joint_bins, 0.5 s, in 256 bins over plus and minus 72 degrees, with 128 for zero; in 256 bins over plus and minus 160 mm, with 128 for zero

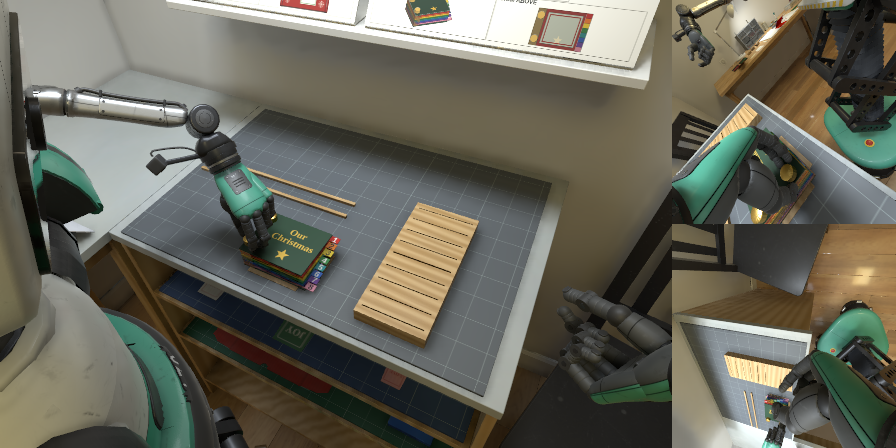R joints 61 66 -52 105 -68 67 -51, 500 -152 237, 18 97 -13, 1 -13 -99, 6, tips 15 32 124, 15 63 126, 7 44 74, -10 40 66, -21 39 60. L joints 59 98 -77 116 124 -58 -84, 316 333 70, -1 1 -100, -8 100 1, 28, tips 15 -25 124, 23 -68 126, 6 -68 126, -10 -41 66, -22 -40 59. Torso joints 282. Base. Camera 142 -237 667, 38 59 -71, 81 -59 -6

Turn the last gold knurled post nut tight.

128 128 128 128 128 128 128 17 128 128 128 128 128 128 128 128 128 128 128 128 128 128 128 132 140 118 141 118 156 163 45 128 122 127 128 133 127 128 132 127 128 128 128 129 129 128 129 128 128 128
